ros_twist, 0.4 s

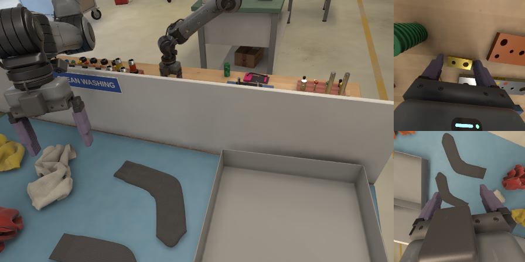R 598 -221 385, 24 0 -97, 0 -100 0, 94. L -165 18 15, 0 0 -100, 56 83 0, 72. Base. Camera 1017 15 727, -75 6 -66, 16 98 -9

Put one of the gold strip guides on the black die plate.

right_twist: {linear: {x: 0.000, y: 0.000, z: 0.000}, angular: {x: 0.00, y: 0.00, z: 0.00}}
right_gripper: {position: 0.094}
left_twist: {linear: {x: 0.000, y: 0.000, z: 0.000}, angular: {x: 0.00, y: 0.00, z: 0.00}}
left_gripper: {position: 0.046}
cmd_vel: {linear: {x: 0.000, y: 0.000}, angular: {z: 0.000}}
